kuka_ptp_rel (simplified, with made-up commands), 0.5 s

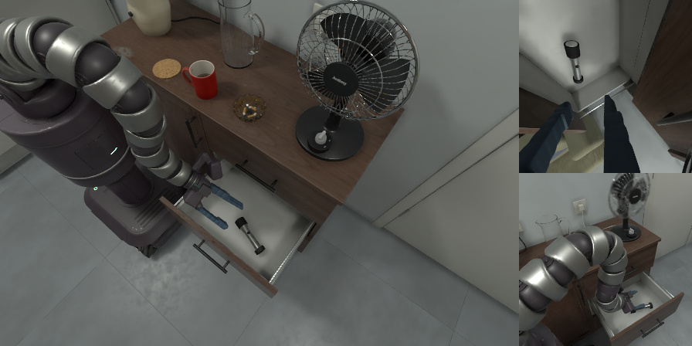R joints -12 24 -1 33 -5 -25 30, 596 159 230, 73 26 -63, 3 91 41, 71. Torso joints 58. Camera 852 -67 1109, -28 38 -88, 80 61 1

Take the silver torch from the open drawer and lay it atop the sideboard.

PTP_REL {A1 -12.55, A2 4.95, A3 5.52, A4 -4.35, A5 9.46, A6 0.27, A7 4.49}
GRIP(63.6)
